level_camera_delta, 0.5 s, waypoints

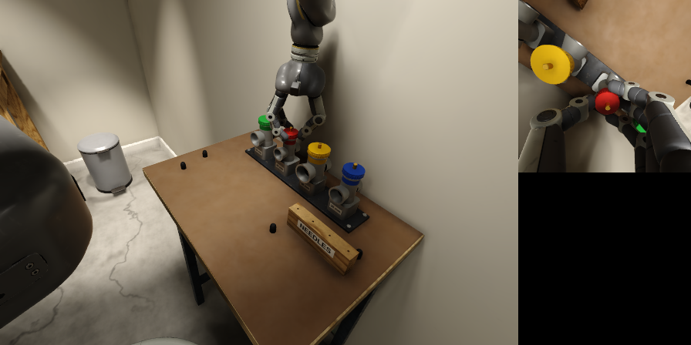R 97 322 600, -3 100 -3, -95 -2 31, 34, tips 0 -25 174, 30 13 174, 0 32 178, -30 13 174. Camera 458, 2 61 79, 100 -3 0

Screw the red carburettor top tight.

R495499498500630500487t500499501i500511503m500492499r500511503
